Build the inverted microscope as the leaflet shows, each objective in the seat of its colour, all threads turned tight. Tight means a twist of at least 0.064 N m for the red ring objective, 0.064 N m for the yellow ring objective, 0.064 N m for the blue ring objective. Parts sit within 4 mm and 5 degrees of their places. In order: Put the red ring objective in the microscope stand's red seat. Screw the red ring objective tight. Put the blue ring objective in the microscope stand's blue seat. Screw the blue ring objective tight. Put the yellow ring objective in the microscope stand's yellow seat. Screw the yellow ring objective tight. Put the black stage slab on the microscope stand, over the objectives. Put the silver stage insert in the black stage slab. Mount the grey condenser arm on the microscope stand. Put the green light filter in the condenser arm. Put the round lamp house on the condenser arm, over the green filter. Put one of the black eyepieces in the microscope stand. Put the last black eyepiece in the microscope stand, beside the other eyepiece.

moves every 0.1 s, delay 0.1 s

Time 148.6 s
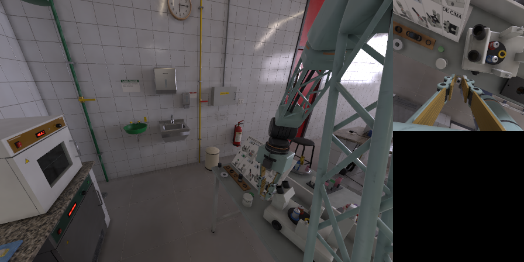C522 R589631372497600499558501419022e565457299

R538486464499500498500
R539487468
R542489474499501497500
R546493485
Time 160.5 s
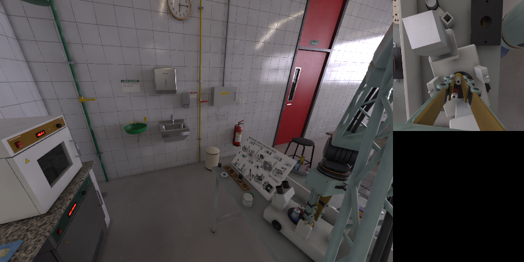C522 R633648356500600499400500495022e591464307

R500500501501541500500
R501500501500541500500
R501500501500541500500
R500500501500540500500
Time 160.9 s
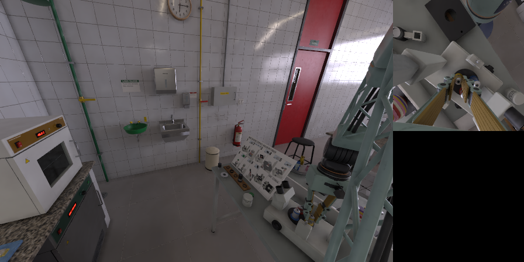C522 R633648356500600499416500554022e591464307

R500500501501540500500
R500500501500541500500
R501500501500541500500
R501500501500540500500
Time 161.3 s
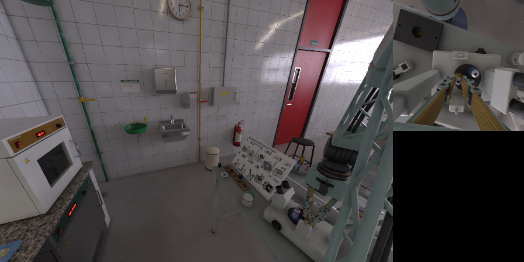C522 R633648356500600499463500593022e591464307

R501500501501540499500
R500500501500540499500
R500500501500540500500
R501500501501540500500
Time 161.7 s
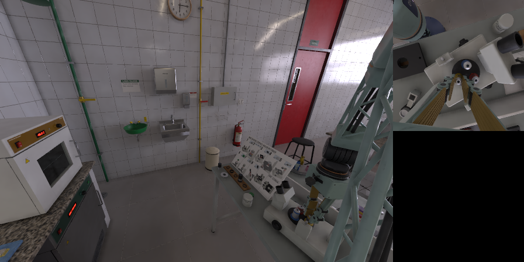C522 R632648356500600499523501597022e590464307

R501499501501540500500
R501499501500541500500
R501499501500541500500
R500499501501540500500
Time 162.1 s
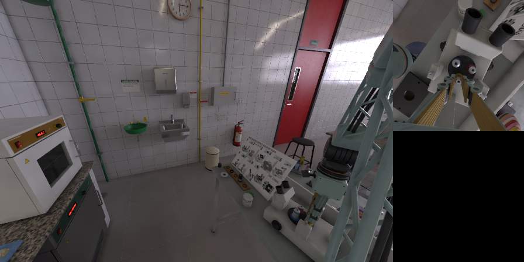C522 R633648357500600500575500566022e591464307

R500499501500540500500
R500499501500540500500
R501499501500540500500
R500499501501540500500
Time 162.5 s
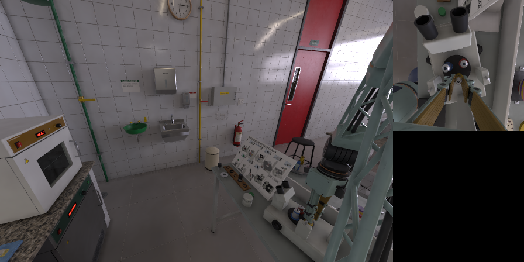C522 R633648357500600499598500518022e591464307

R500499501501538499500
R500499501500530499500
R501499501500522500510
R501499501500513500506
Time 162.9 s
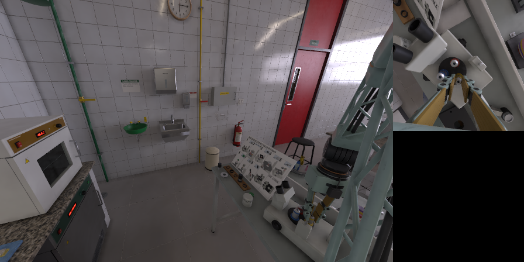C522 R633648356500600499593500464022e591464307

R500499501501504500500
R500499501501486500500
R500500499500468500500
R500501500500461500500
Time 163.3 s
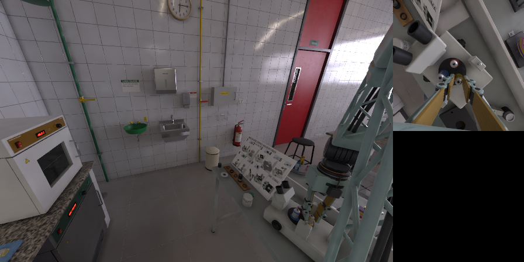C522 R633647357500600500599500483029e590464307

R500500500500460500500
R500500500500460500500
R500500500500460500500
R500500500500461500500
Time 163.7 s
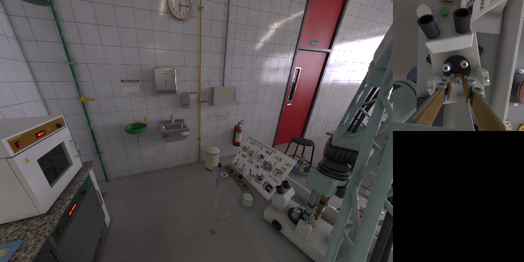C522 R633648357500600500590500544029e591464307

R500500500500461500500
R500500500500461500500
R500500500500460500500
R500500500500460500500
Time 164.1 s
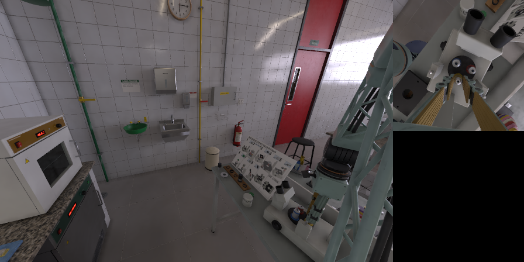C522 R633647357500600500548500588029e591464307

R500500500500461500500
R500500500500461500500
R500500500500460500500
R500500500500460500500
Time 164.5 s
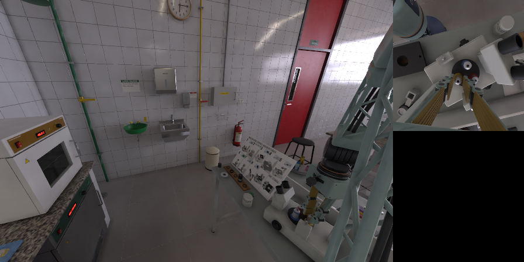C522 R633647357500600500489500599029e591464307

R500500500500461500500
R500500500500461500500
R500500500500461500500
R500500500500460500500
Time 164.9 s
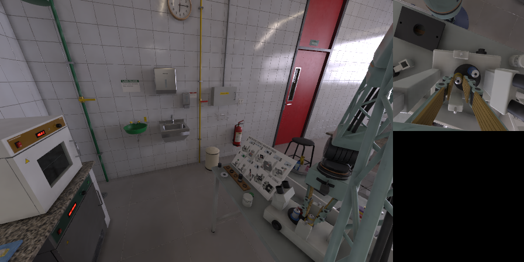C522 R633647357500600500434500575029e591464307

R500500500500460500500
R500500500500461500500
R500500500500461500500
R500500500500461500500
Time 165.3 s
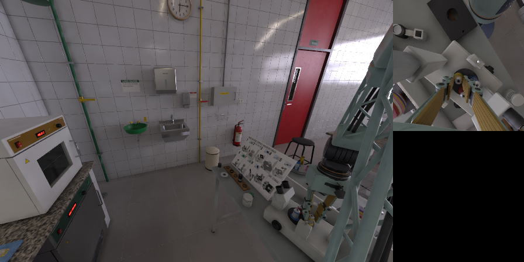C522 R633647357500600500403500523029e591464307

R500500500500461500500
R500500500500460500500
R500500500500460500500
R500500500500461500500
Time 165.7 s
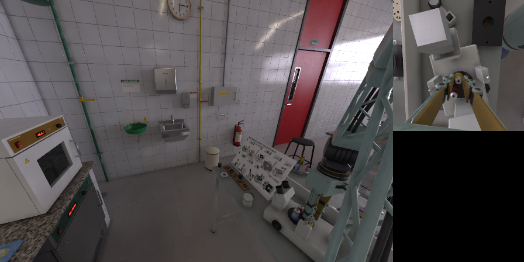C522 R633647357500600500408500462029e591464307

R500500499500461500500
R500500500500460500500
R500500500500462500500
R500500500500470500500
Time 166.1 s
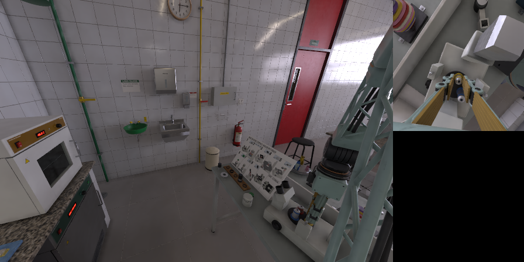C522 R633647357500600500446500416029e591464307

R500500500500479500486
R500500500500488500500
R500500500500494500500
hold
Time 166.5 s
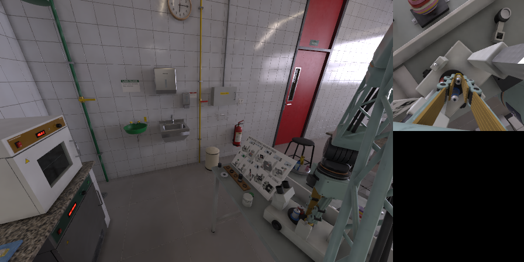C522 R633647357500600499466499406023e591464307

hold
hold
R501500501501500500490
hold
hold
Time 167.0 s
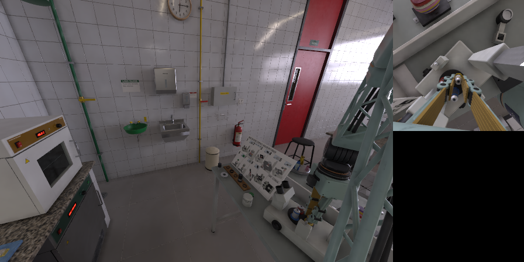C522 R633647357499600500467500406022e591464307

R500500501500518499500
R500500501500535499500
R500500501501540500500
R501500501501541500500
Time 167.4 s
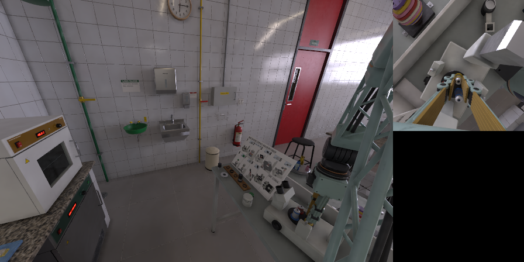C522 R632647356500600500432500427022e590464307

R501500501500541500500
R501500501500540500500
R500500501501540500500
R500500501501541500500
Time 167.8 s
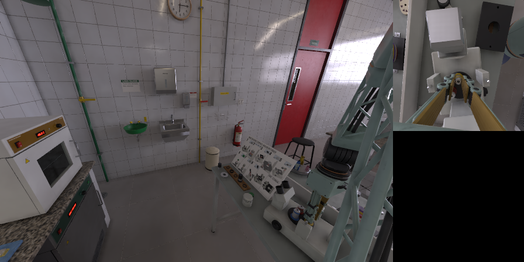C522 R632648357500600500402500480022e591464307

R500500501500540500500
R501500501500540500500
R500500501500540500500
R500500501500541500500
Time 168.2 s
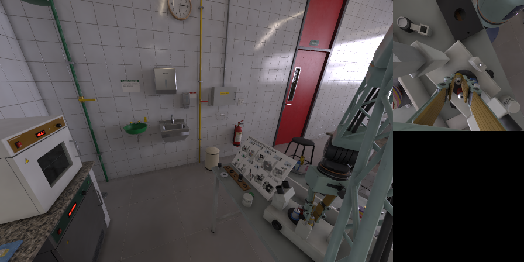C522 R633648357500600500408500540022e591464307

R500500501500541500500
R500500501500540500500
R500500501500540500500
R500500501500540500500
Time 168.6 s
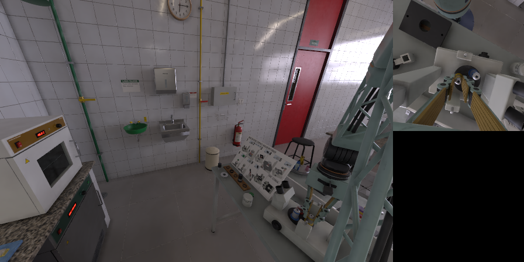C522 R633648357500600500448500586022e591464307

R500500501500541500500
R500500501500541500500
R500500501500540500500
R500500501500540500500
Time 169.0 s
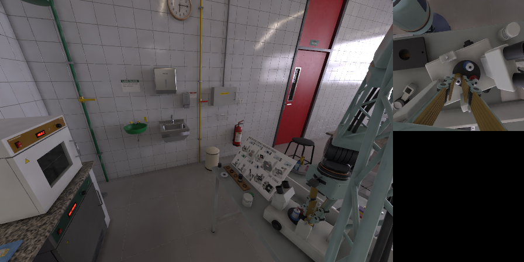C522 R633648357500600500508500600022e591464307

R500500501500541500500
R500500501500541500500
R500500501500540500500
R500500501500540500500
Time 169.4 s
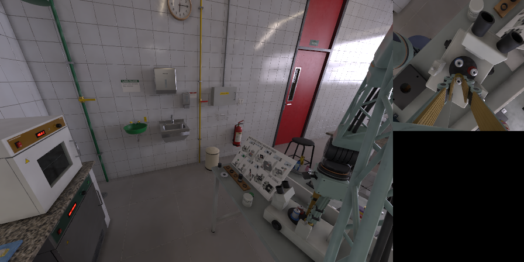C522 R633648356500600500564500577022e591464307

R500499501500540500500
R500499501500541500500
R500499501500541500500
R500499501500540500500
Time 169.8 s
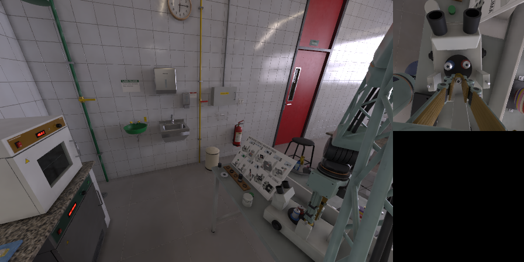C522 R633648356500600500597500526022e590464307

R500499501500540500500
R500499501500539500500
R500499501500531500500
R500499501500522500510
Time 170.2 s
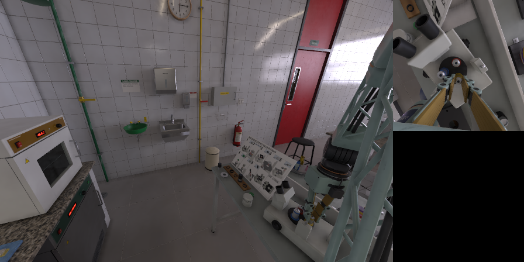C522 R633648356500600500596500471022e591464307

R501499501501513500506
R501499501501504500500
R500500500500486500500
R500501500500469500500
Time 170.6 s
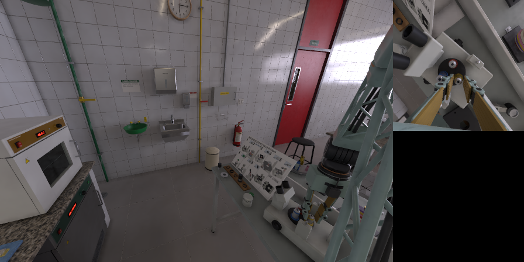C522 R633647357500600500595500469029e591464307

R500500500500462500500
R500500500500460500500
R500500500500460500500
R500500500500460500500
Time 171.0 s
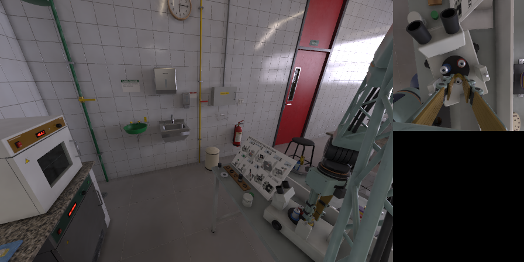C522 R633648357500600500596500529029e591464307

R500500500500460500500
R500500500500460500500
R500500500500461500500
R500500500500461500500
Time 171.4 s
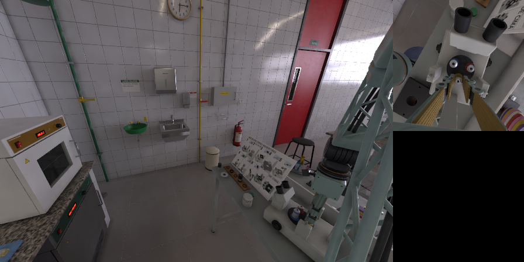C522 R633647357500600500561500579029e591464307

R500500500500461500500
R500500500500461500500
R500500500500460500500
R500500500500460500500
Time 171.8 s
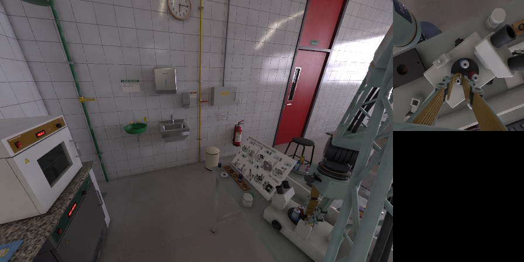C522 R633647357500600500504500600029e591464307

R500500500500461500500
R500500500500461500500
R500500500500460500500
R500500500500460500500
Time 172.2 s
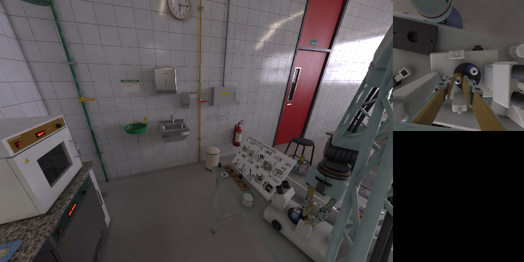C522 R633647357500600500446500584029e591464307

R500500500500461500500
R500500500500461500500
R500500500500460500500
R500500500500460500500
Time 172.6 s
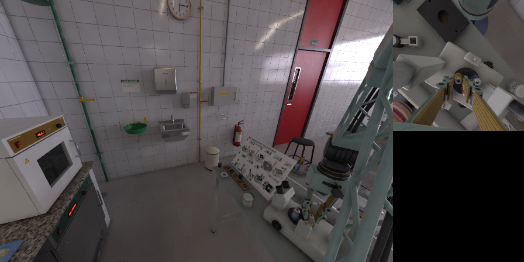C522 R633647357500600500407500537029e591464307

R500500500500461500500
R500500500500461500500
R500500500500460500500
R500500500500461500500
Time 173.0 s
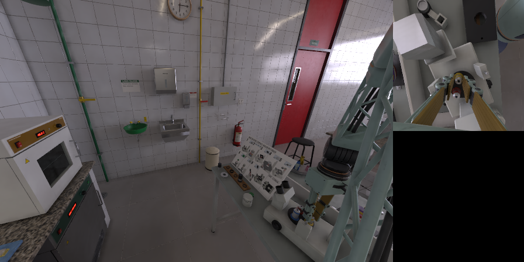C522 R633647357500600500403500477029e591464307

R500500500500461500500
R500500500500461500500
R500500500500460500500
R500500500500462500500
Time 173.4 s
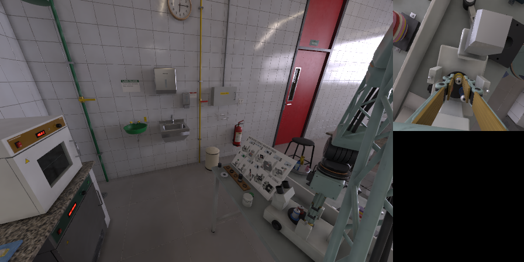C522 R633647357500600500434500425029e591464307

R500500500500470500500
R500500500500479500486
R500500500500488500500
R500500500500494500500
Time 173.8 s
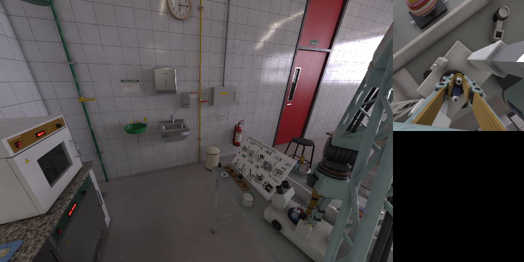C522 R633647357500600500464500407029e591464307

hold
hold
hold
R500500501501500500500
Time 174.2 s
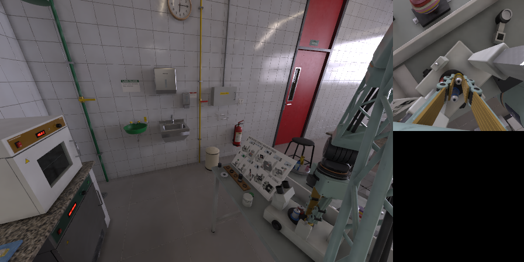C522 R633647357500600499466499406023e591464307

R500500501
hold
hold
R500500501501517500500
R500500501500533500500
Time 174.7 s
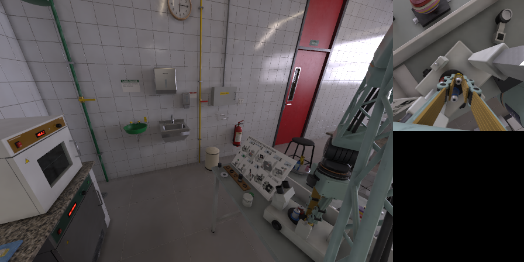C522 R633648356500600500466500406023e591464307

R500500501500539500500
R500500501501540500500
R500500501501539500500
R500500501500539500500
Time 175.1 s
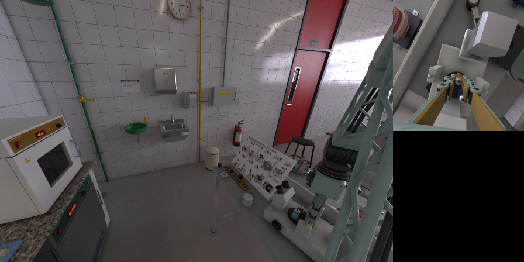C522 R633648356500600500417500444023e591464307

R500500501500539500500
R500500501500540500500
R500500501501540500500
R500500501501539500500
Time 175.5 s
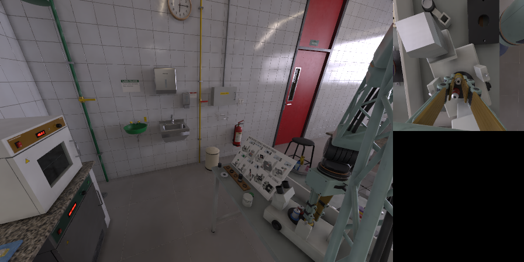C522 R633648356500600499400500501023e591464307

R500500501500539500500
R501500501500540500500
R501500501500540500500
R500500501501539500500
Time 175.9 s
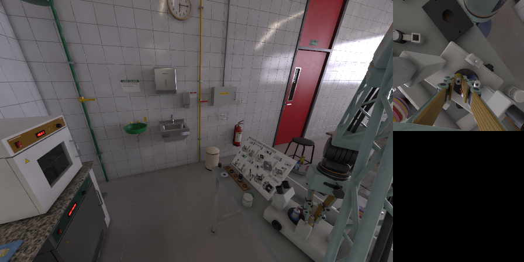C522 R633648356500600500418500558023e591464307

R500500501500539500500
R501500501500539500500
R501500501500539500500
R501500501501539499500
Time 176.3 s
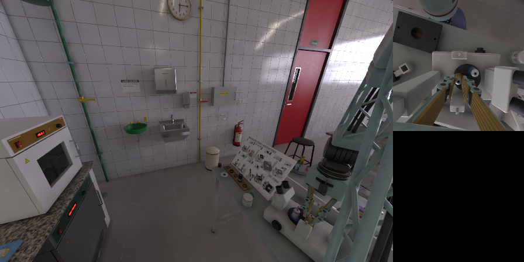C522 R633648356499600499465500594023e591464307

R501500501500539499500
R501499501500539500500
R501499501501539500500
R501499501500540500500
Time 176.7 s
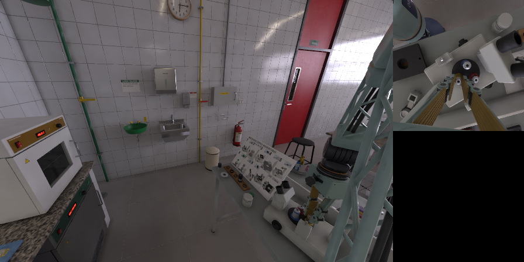C522 R632648356499600500524500597023e591464307

R501499501500539499500
R501499501500539499500
R500499501501539500500
R501499501501539500500
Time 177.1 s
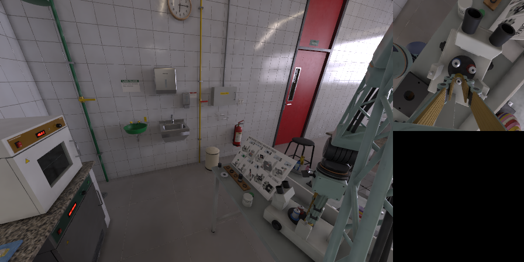C522 R633648356500600499575500566023e591464307

R501499501501540500500
R500500501500540500500
R500500501500532500500
R500500500500521499500
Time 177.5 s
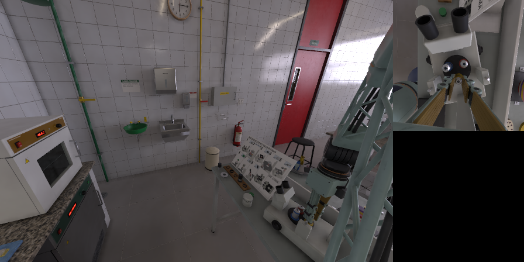C522 R633648357500600500599501513023e591464307

R500500500500511500500
R500500500500504500500
hold
hold
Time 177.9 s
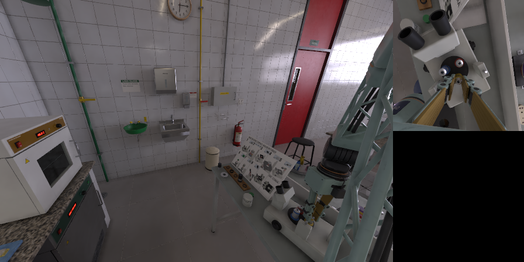C522 R633648357500600500600500499023e590464307

R500500500500513500500
R500500500500525500500
R500500500500524500500
R500500500500516500500
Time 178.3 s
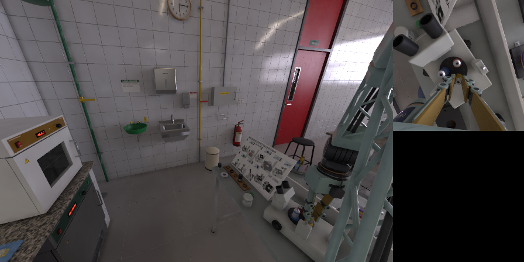C522 R633648357500600500597500476023e591464307

R500500500500508500500
R500500500500503500500
hold
hold
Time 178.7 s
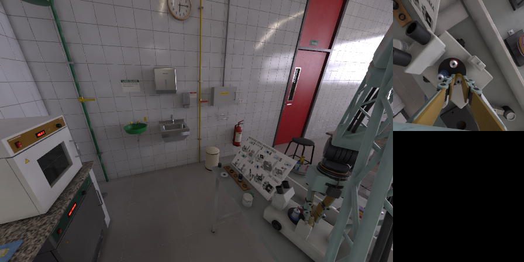C522 R633648357500600500594500467023e591464307

R500500500500501500510
R500500500500501500506
hold
hold
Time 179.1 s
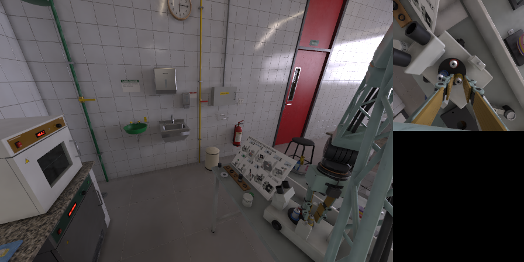C522 R633648357500600500594500466029e591464307

hold
hold
R500494500
R500488500
R500477499
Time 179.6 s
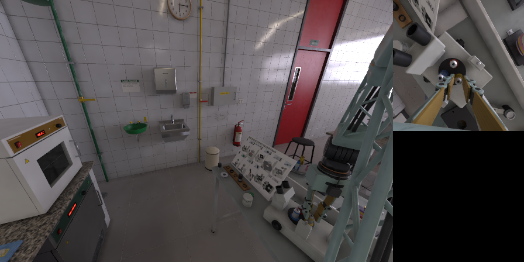C522 R633645357500600500594500466029e589463306

R500468500
R500458500501500499500
R500452501503500498500
R500448500504500496500
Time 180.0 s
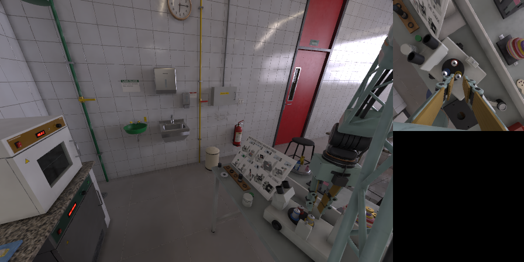C522 R633627357502600503594499466029e578457293

R500447500506500495500
R500448500507500494500
R500448500508500493500
R501453501508500493500
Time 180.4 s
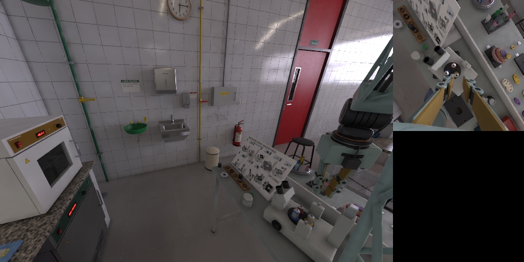C522 R633604357511598513594494465029e561451273

R501459500507500494500
R501471501505500496500
R500482501503500497500
R501493501
